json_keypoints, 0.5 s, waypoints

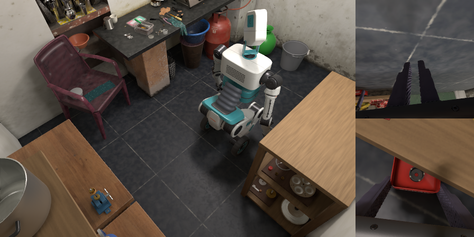R 129 -436 36, 17 -45 -87, -94 -35 0, 90. L 323 198 102, 30 -68 -67, 91 41 0, 14. Base. Camera -1218 -759 2040, 38 49 -79, 74 -67 -5
{"right": {"points": [108.1, -381.2, 140.7, 180.3, -416.4, 36.0, 77.6, -454.8, 35.5]}, "left": {"points": [287.0, 279.5, 182.0, 338.6, 204.8, 101.6, 307.4, 191.0, 101.7]}, "base": [0.0, 0.0, 0.000]}

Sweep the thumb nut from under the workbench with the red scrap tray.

{"right": {"points": [53.2, -393.3, 140.7, 113.4, -443.8, 35.5, 7.7, -458.0, 35.8]}, "left": {"points": [287.1, 279.6, 182.0, 338.7, 204.9, 101.6, 307.5, 191.1, 101.7]}, "base": [-0.3, 0.0, 0.000]}
